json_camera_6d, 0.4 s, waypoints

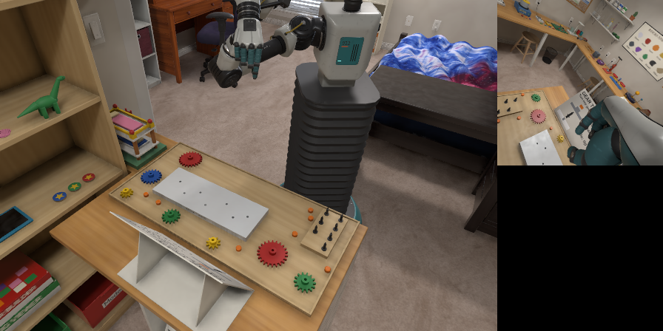R 17 -263 950, 0 84 54, 3 54 -84, 10, tips 15 29 125, 16 64 126, 6 43 74, -10 40 66, -21 39 60. Base. Camera 886, 1 -76 -65
{"arm": {"position": [0.017, -0.263, 0.950], "rotation": [1.000, -0.014, 0.024, 0.028, 0.542, -0.840], "gripper": 0.010, "thumb": [0.015, 0.029, 0.125], "index": [0.016, 0.064, 0.126], "middle": [0.006, 0.043, 0.074], "ring": [-0.010, 0.040, 0.066], "little": [-0.021, 0.039, 0.060]}, "base": [0.000, 0.000, 0.000]}

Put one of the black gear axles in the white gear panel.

{"arm": {"position": [0.062, -0.129, 0.937], "rotation": [0.936, -0.230, 0.265, 0.349, 0.528, -0.774], "gripper": 0.010, "thumb": [0.015, 0.029, 0.125], "index": [0.015, 0.064, 0.126], "middle": [0.006, 0.043, 0.074], "ring": [-0.010, 0.040, 0.065], "little": [-0.021, 0.039, 0.059]}, "base": [0.000, 0.000, 0.000]}
